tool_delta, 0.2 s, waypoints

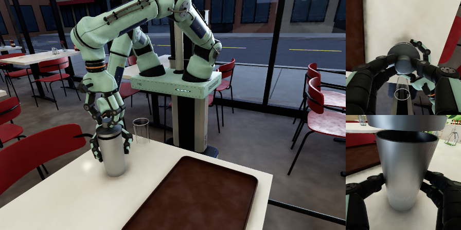R -250 466 656, 27 34 -90, -96 0 -29, 72, tips 0 -48 176, 15 48 178, -15 47 178. L -245 323 648, 0 100 0, -95 0 30, 28, tips 0 28 176, 15 -21 178, -15 -24 178. Camera 1299, -2 44 90, 100 4 0

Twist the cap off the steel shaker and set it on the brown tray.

R501500501499499500485t500525495i500479497m500480497 L500500492500500491486t500477492i500516494m500519493
